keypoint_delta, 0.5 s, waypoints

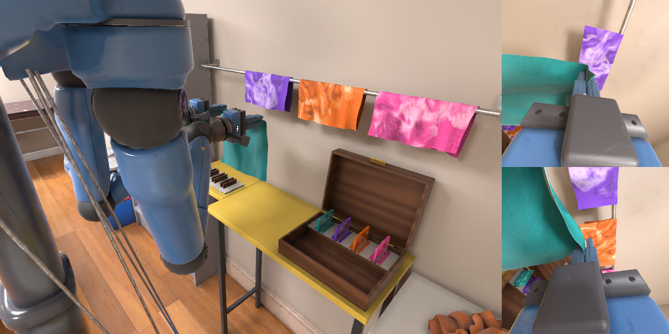R 23 273 905, 73 1 68, 1 -100 0, 6. L -103 273 1040, 73 0 69, 0 -100 0, 6. Base. Camera 693, 0 44 90, 100 -1 0

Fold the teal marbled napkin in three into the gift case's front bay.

R498500502499494501499506501 L498501502500505501500494500 B504465500
